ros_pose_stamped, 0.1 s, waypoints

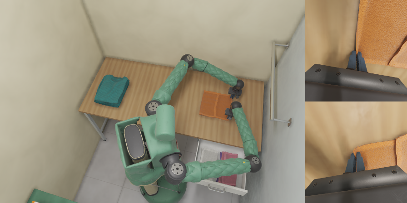R 728 177 835, -7 5 -100, -84 53 9, 5. L 851 370 835, -8 4 -100, -84 54 9, 5. Base. Camera -29 -617 2698, 7 54 -84, 96 -27 -10
right_pose: {position: {x: 0.7280, y: 0.1771, z: 0.8350}, orientation: {x: 0.481, y: -0.876, z: -0.039, w: 0.019}}
right_gripper: {position: 0.0051}
left_pose: {position: {x: 0.8509, y: 0.3700, z: 0.8352}, orientation: {x: 0.479, y: -0.877, z: -0.037, w: 0.023}}
left_gripper: {position: 0.0048}
base: {forward: 0.0000, left: 0.0000, turn_left: 0.000}

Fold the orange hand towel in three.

right_pose: {position: {x: 0.7262, y: 0.1782, z: 0.8345}, orientation: {x: 0.485, y: -0.873, z: -0.042, w: 0.025}}
right_gripper: {position: 0.0000}
left_pose: {position: {x: 0.8498, y: 0.3720, z: 0.8345}, orientation: {x: 0.483, y: -0.874, z: -0.042, w: 0.025}}
left_gripper: {position: 0.0062}
base: {forward: 0.0003, left: 0.0001, turn_left: 0.000}
